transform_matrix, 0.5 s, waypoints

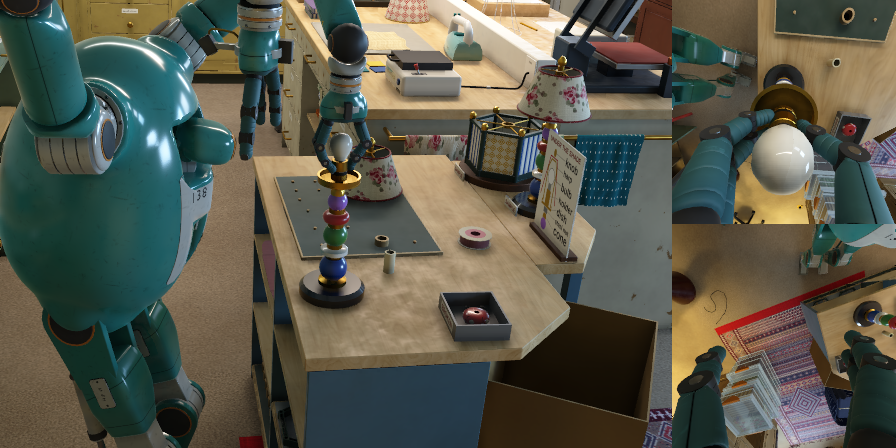R 308 -315 1248, 0 0 -100, 0 100 0, 126, tips 0 -75 146, 12 74 147, -12 74 147. L 385 113 1048, 0 0 -100, 94 33 0, 21, tips 0 20 146, 12 -18 146, -12 -18 146. Base. Camera 542 -1457 1651, -9 90 -42, 99 13 6
right matrix: -1.000 0.000 0.003 0.308 0.000 1.000 -0.001 -0.315 -0.003 -0.001 -1.000 1.248; gripper: 0.126; thumb: 0.000 -0.075 0.146; index: 0.012 0.074 0.147; middle: -0.012 0.074 0.147
left matrix: -0.335 0.942 0.000 0.385 0.942 0.335 -0.004 0.113 -0.003 -0.001 -1.000 1.048; gripper: 0.021; thumb: 0.000 0.020 0.146; index: 0.012 -0.018 0.146; middle: -0.012 -0.018 0.146
base: 0.000 0.000 0.000

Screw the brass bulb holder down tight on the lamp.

right matrix: -1.000 0.000 0.004 0.308 0.000 1.000 -0.002 -0.315 -0.004 -0.002 -1.000 1.248
left matrix: 0.736 0.677 0.004 0.385 0.677 -0.736 -0.002 0.113 0.002 0.004 -1.000 1.048; gripper: 0.006; thumb: 0.000 0.001 0.138; index: 0.012 -0.005 0.141; middle: -0.012 -0.004 0.142
